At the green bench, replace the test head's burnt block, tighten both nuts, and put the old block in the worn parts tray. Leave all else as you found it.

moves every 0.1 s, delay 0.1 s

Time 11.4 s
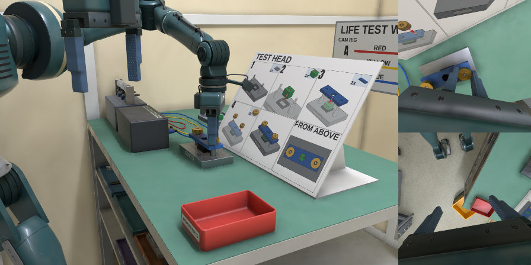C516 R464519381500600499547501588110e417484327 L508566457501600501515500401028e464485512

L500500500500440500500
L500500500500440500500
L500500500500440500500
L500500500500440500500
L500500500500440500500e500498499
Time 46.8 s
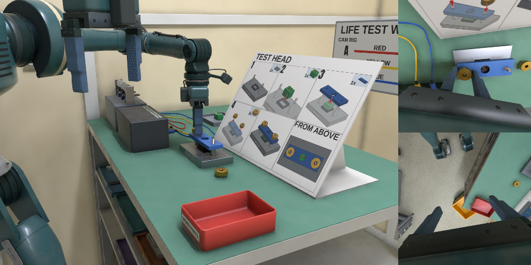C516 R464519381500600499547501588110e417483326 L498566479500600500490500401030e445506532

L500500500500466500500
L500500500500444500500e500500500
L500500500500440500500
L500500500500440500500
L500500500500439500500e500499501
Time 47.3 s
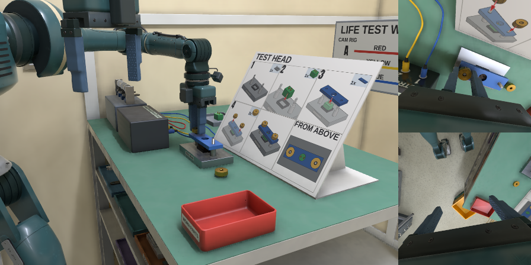C516 R464519381500600499547501588110e417483326 L498566479500600501572500430028e445506532

L500500500500439500500e500498500
L500500500500440500500e501499500
L500500500500440500500
L500500500500440500500
L500500500500440500500
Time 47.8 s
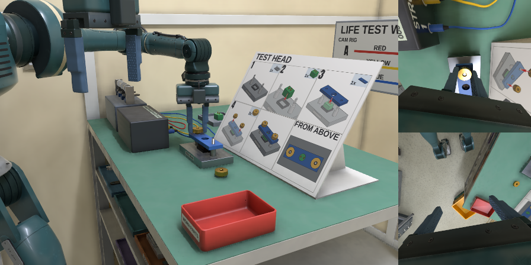C516 R464519381500600499547501588110e417483326 L497566479499600500590500544028e445506532

L500500500500439500500
L500500500500439500500
L500500500500440500500
L500500500500440500500
L500500500500439500500e501496500
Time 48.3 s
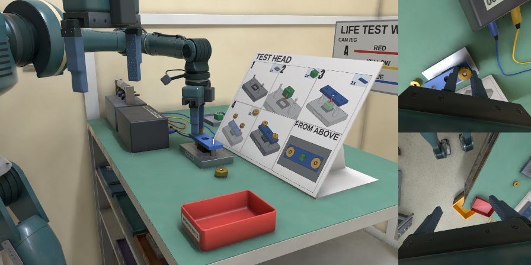C516 R464519381500600499547501588110e417483326 L497566478500600500511500599028e445507532

L500500500500439500500
L500500500500440500500
L500500500500440500500
L500500500500440500500
L500500500500440500500
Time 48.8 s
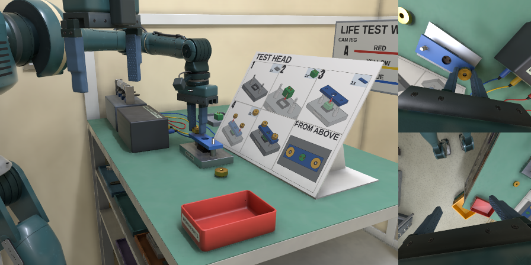C516 R464519381500600499547501588110e417483326 L498566478500600499410500544028e445506532

L500500500500439500500
L500500500500439500500e500500501
L500500500500444500500e500499500
L500500500500465500500
L500500500500487500500
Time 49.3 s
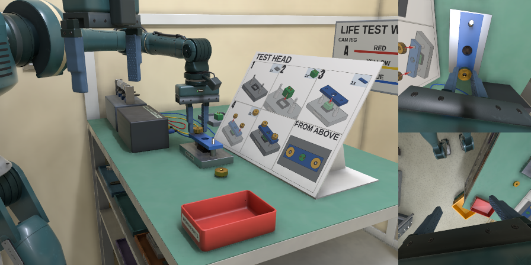C516 R464519381500600499547501588110e417483326 L498566478501600500408500461028e445506532

hold
hold
L500500500500525500514
L500500500500549500508
L500500500500559500500
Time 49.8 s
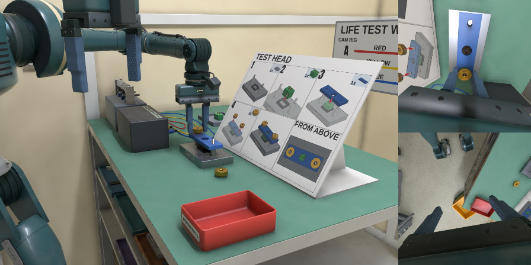C516 R464519381500600499547501588110e417483326 L498566478500600500400500493036e445506532

L500500500500560500500
L500500500500561500500
L500500500500561500500e501498500
L500500500500560500500e501497500
L500500500500560500500e500498500
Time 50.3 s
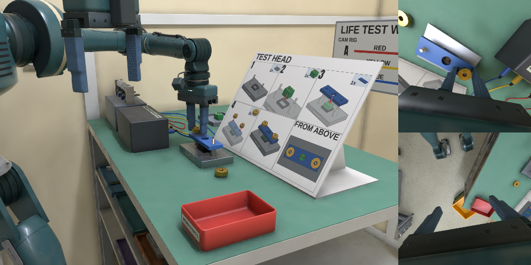C516 R464519381500600499547501588110e417483326 L497566478500600499449500586036e445506532

L500500500500560500500
L500500500500560500500
L500500500500561500500
L500500500500561500500
L500500500500560500500
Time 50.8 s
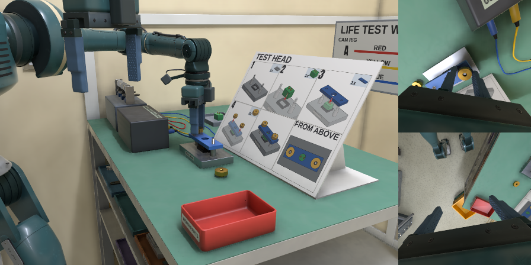C516 R464519381500600499547501588110e417483326 L497566478500600500556501583036e445506532

L500500500501560500500
L500500500501560500500
L500500500500560500500
L500500501500561500500
L500500501500561500500
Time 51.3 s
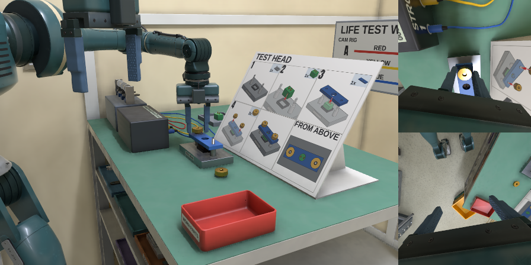C516 R464519381500600499547501588110e417483326 L498566479500600501599500487036e445506532

L500500500500560500500
L500500500500560500500
L500500500500560500500
L500500500500560500500e501498501
L500500500500560500500e500497500
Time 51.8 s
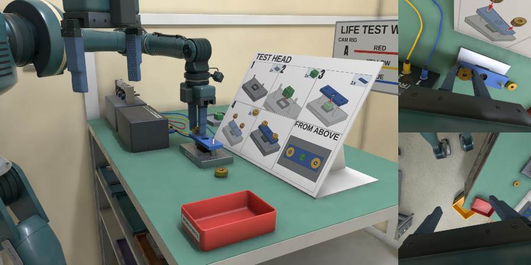C516 R464519381500600499547501588110e417483326 L498566479500600501532500405036e445506532

L500500500500552500464e500499500
L500500499500511500500
L500500500500466500500
L500500500500444500500
L500500500500440500500
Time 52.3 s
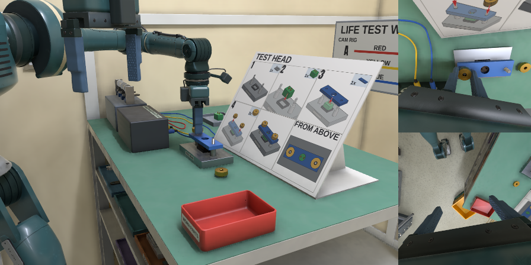C516 R464519381500600499547501588110e417483326 L498566479500600501535501406027e445506532

L500500500500440500500
L500500500500439500500
L500500500500439500500
L500500500500440500500
L500500500500440500500e500500500
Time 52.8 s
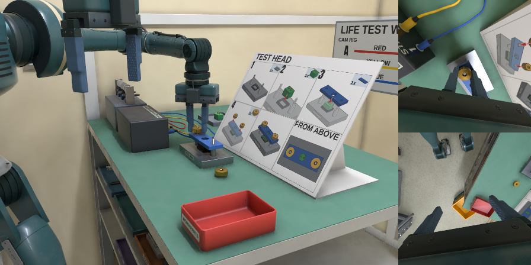C516 R464519381500600499547501588110e417483326 L498566479500600501600501490027e445506532

L500500500500440500500
L500500500500440500500
L500500500500439500500e500500501
L500500500500439500500e500498500
L500500500500440500500
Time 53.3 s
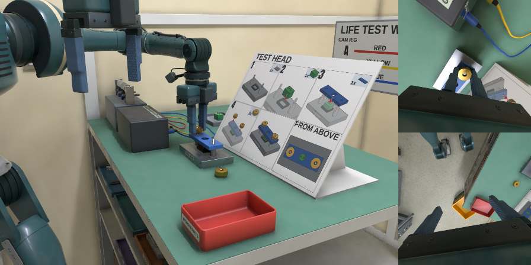C516 R464519381500600499547501588110e417483326 L497566479499600500552500585027e445506532

L500500500500440500500
L500500500500440500500
L500500500500439500500
L500500500500439500500
L500500500500440500500
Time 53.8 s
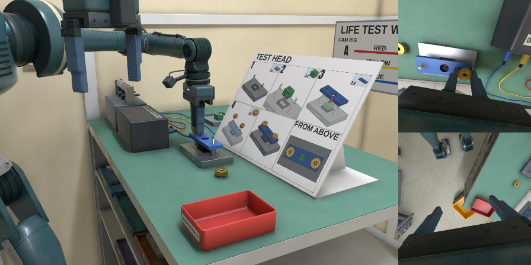C516 R464519381500600499547501588110e417483326 L497566478500600499446500584027e445507532

L500500500500440500500
L500500500500439500500e501497501
L500500500500439500500
L500500500500440500500
L500500500500444500500
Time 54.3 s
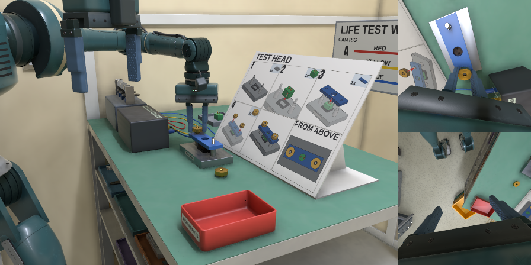C516 R464519381500600499547501588110e417483326 L498566478501600500402500479027e445506532

L500500500500464500500
hold
L500500500500498500500
hold
L500500500500504500515
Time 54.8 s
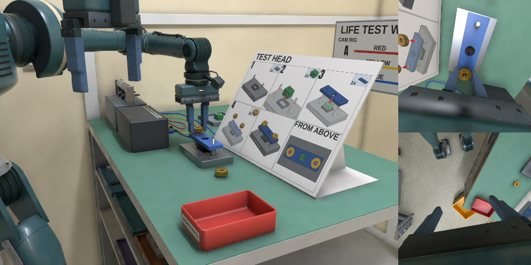C516 R464519381500600499547501588110e417483326 L498566478501600500409500459027e445506532

L500500500500525500508
L500500500500547500500
L500500500500558500500
L500500500500560500500
L500500500500560500500
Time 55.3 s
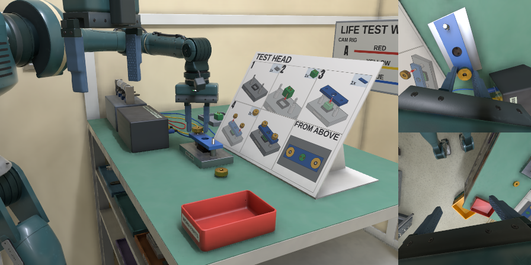C516 R464519381500600499547501588110e417483326 L498566478500600499411501546035e445507532

L500500500500560500500
L500500500500561500500
L500500501500560500500
L500500501500560500500e501496500
L500500500500560500500e501494500
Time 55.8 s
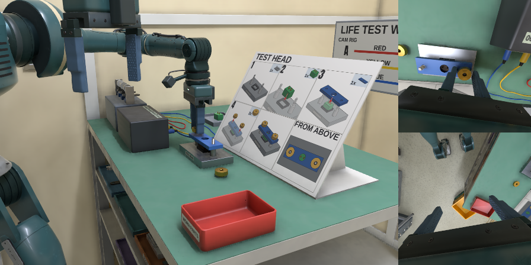C516 R464519381500600499547501588110e417483326 L497566478500600499491501600035e445507532

L499500500501561500500
L500500500500561500500
L500500500500560500500
L500500500500560500500
L500500500500560500500
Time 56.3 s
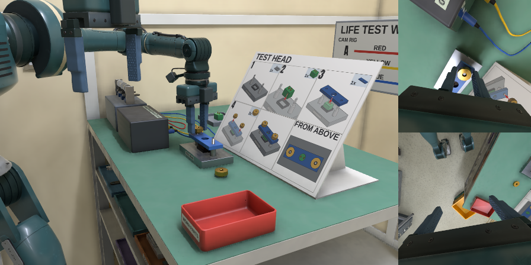C516 R464519381500600499547501588110e417483326 L497566479499600500586500551035e445506532

L500500500500560500500
L500500500500560500500
L500500500500561500500
L500500500500561500500
L500500500500560500500
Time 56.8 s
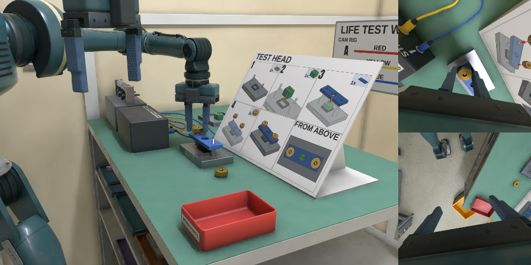C516 R464519381500600499547501588110e417483326 L498566479500600501584501445035e445506532

L500500500500560499500
L500500500500560499500
L500500500500560500500
L500500500500552500465
L501500500500511500500e502494500
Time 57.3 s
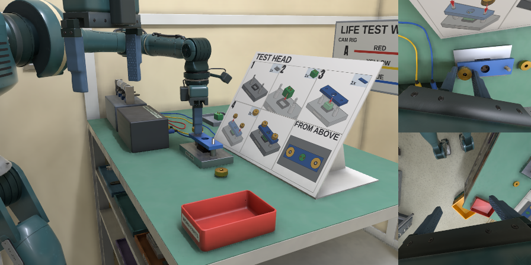C516 R464519381500600499547501588110e417483326 L498566479501600500492500400033e445508532

L500500500500466500500e502493500
L501500500500444500500e501496500
L501500500500440500500
L501500500500439500500
L500500500500439500500
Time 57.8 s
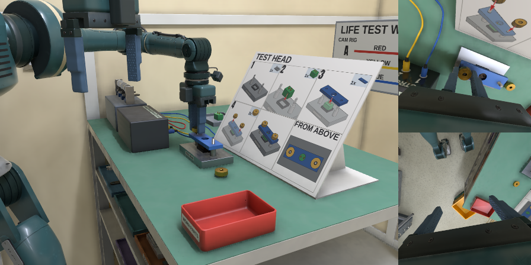C516 R464519381500600499547501588110e417483326 L498566479500600500572500431028e445506532

L500500501500440500500
L500500501500440500500
L500500501500439500500
L500500501500439500500
L500500501500440500500
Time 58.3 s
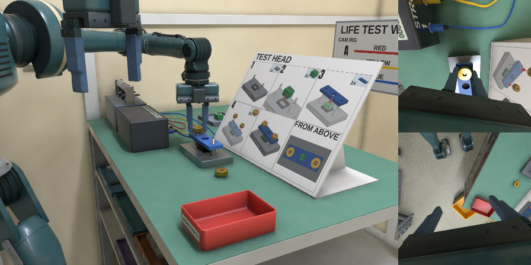C516 R464519381500600499547501588110e417483326 L498566479500600500594500534028e445507532

L500499501500440500500
L499499501500439501500
L499499501500440501500e501495500
L499499500500440500500
L499499500500440500500
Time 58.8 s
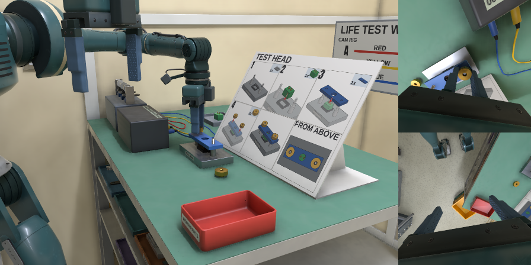C516 R464519381500600499547501588110e417483326 L498565478500600500511500599028e445506532

L499499500500439501500
L499500500500440501500
L499499500500440500500
L499499500500439500500
L499499500500439500500
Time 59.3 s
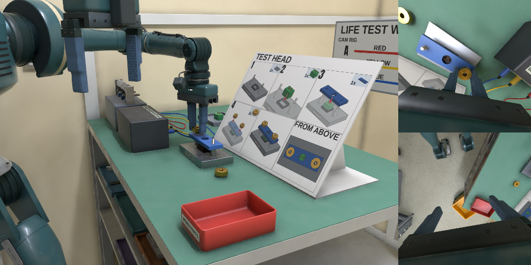C516 R464519381500600499547501588110e417483326 L498565478500600500415500553028e445506532

L499500500500440500500
L500500500500440500500
L500500500500444500500e500500501
L500500500500465500500e500501500
L500500500500487500500e500501500
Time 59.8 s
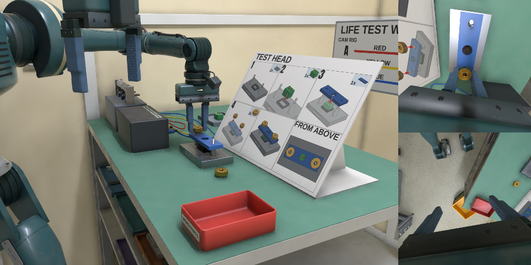C516 R464519381500600499547501588110e417483326 L498565478500600500408500461028e445506532

Le500500500
hold
L500500500500504500515
L500500500500524500508
L500500500500547500500
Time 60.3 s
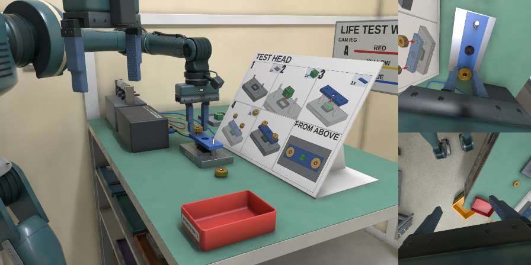C516 R464519381500600499547501588110e417483326 L498565478500600500402500482036e445506532

L500500500500558500500
L500500500500560500500e500499500
L500500500500560500500e500498500
L500500500500561500500e500499500
L500500500500560500500
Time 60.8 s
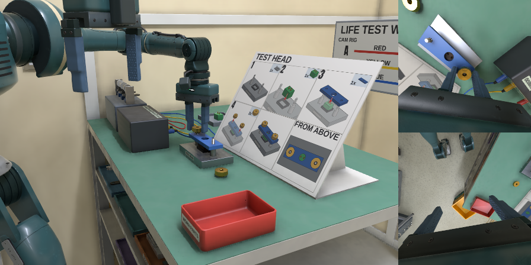C516 R464519381500600499547501588110e417483326 L497565478500600500440500580036e445506532

L500500500500560500500
L500500500500560500500
L500500500500561500500
L500500500500561500500
L500500500500560500500
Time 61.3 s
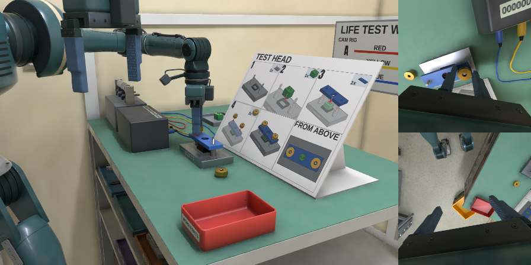C516 R464519381500600499547501588110e417483326 L497565479500600500536500593036e445508532

L500500500500560500500
L500500500500560500500
L500500500501560500500
L500500500501560500500
L500500500500561500500e501498501
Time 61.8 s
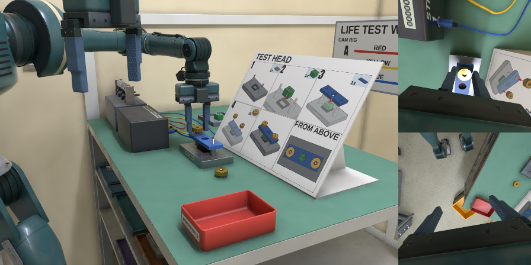C516 R464519381500600499547501588110e417483326 L497565479500600501600500510036e445506532

L500500500500561500500e499500500
L500500500500560500500
L500499500500560500500
L500500500500560500500
L500500500500560500500
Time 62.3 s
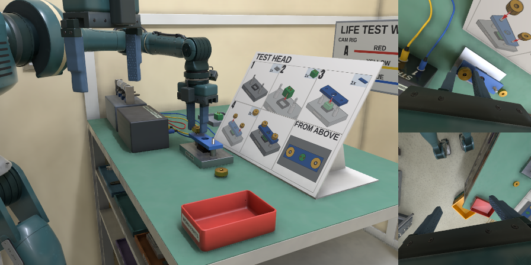C516 R464519381500600499547501588110e417483326 L498565479500600501542500409036e445506532

L500500500500560500500
L500500500500552500464
L500500500500511500500
L500500500500467500500
L500500500500444500500
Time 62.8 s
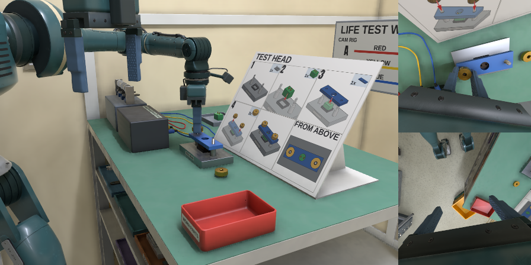C516 R464519381500600499547501588110e417483326 L498565479501600500513500401028e445507532

L500500500500439500500e501498501
L500500500500439500500e500497500
L500500500500440500500
L500500500500440500500
L500500500500440500500
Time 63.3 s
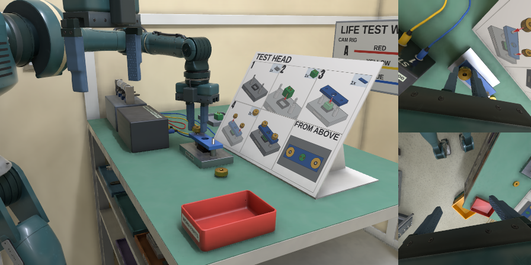C516 R464519381500600499547501588110e417483326 L498565479500600501595500468028e445506532

L500500500500439500500
L500500500500439500500
L500500500500440500500
L500500500500440500500
L500500500500440500500
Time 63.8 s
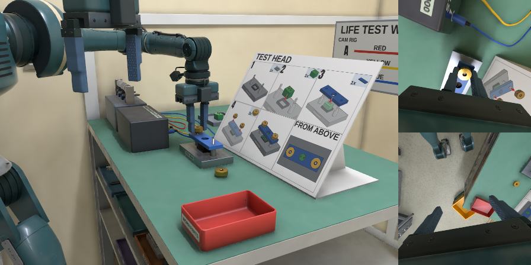C516 R464519381500600499547501588110e417483326 L497565479499600500570500571028e445506532

L500500500500440500500
L500500500500439500500e500501501
L500500500500439500500e499500500
L500500500500440500500e500501501
L499499500500440500500e500500500
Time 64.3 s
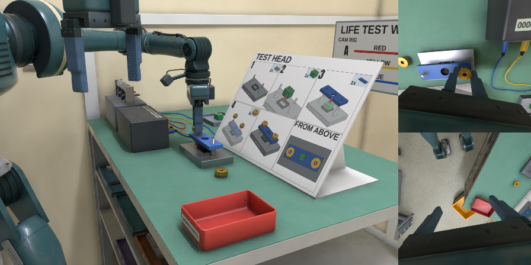C516 R464519381500600499547501588110e417483326 L497565478500600499467500594028e445506532

L500498500500439500500e500500500
L500497500500440500500e500500500
L500497500500440500500e500499500
L500496500500439500500
L499497500500439500500
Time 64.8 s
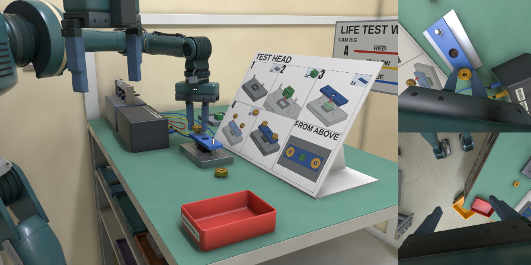C516 R464519381500600499547501588110e417483326 L498564478500600499401500511028e445506532

L500500500500444500500
L500500500500465500500
L500499500500487500500
hold
L500500500500500500500
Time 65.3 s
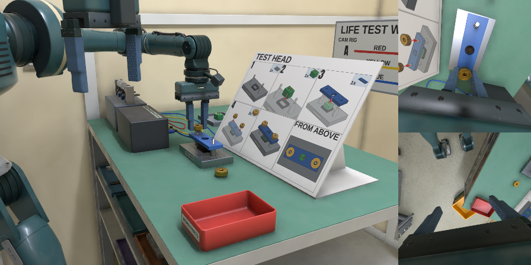C516 R464519381500600499547501588110e417483326 L498564478501600500409500459028e445507532

L500499500
L500495500
L501491499500502500500
L506491493500509500500e509472496
L512493487500519500500e517451487
L519496478500533500500e527443474
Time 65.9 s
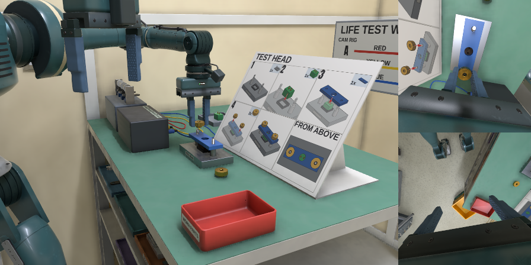C516 R464519381500600499547501588110e417484327 L500561476500600500404500472028e449496529

L526499471500543500500e532451464
L530504466500548500500
L531507465499551500500
L532510465499552499500
L531514465499551499500
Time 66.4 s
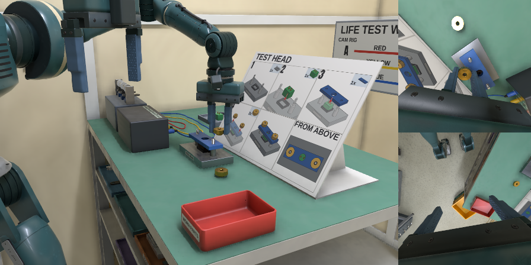C516 R464519381500600499547501588110e417484327 L515563458500600500417500556028e466480507

L529520468499548500500e527504457
L525525472500543500500
L518527482500530499500
L510526492500517499500e510513483
L505519499499507499500e505505489
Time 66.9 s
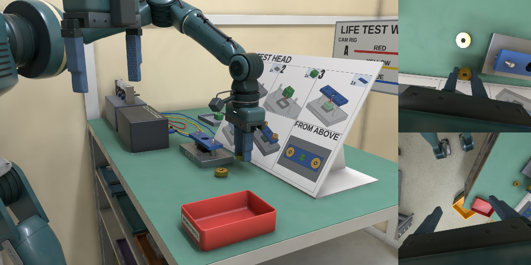C516 R464519381500600499547501588110e417483326 L525576445499600500468500595028e477485489

L502512500e503499491
L501505501
hold
hold
hold
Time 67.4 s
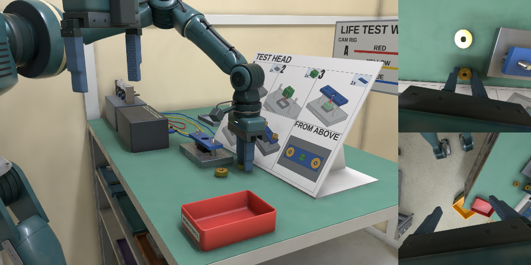C516 R464519381500600499547501588110e417483326 L526579445500600499470501595028e478485487

L500501500501500500514
hold
L500500500500500500500
hold
L500498500
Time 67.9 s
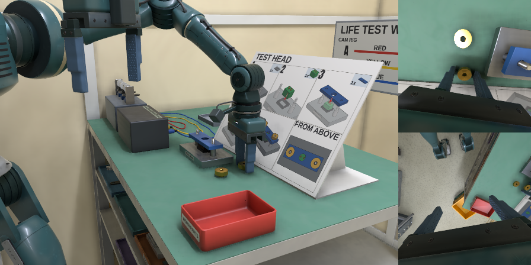C516 R464519381500600499547501588110e417483326 L526579445500600500470500595042e478485487

L500496500
L500492500
L500489500
L497486503500505500525
L491485508500515500500
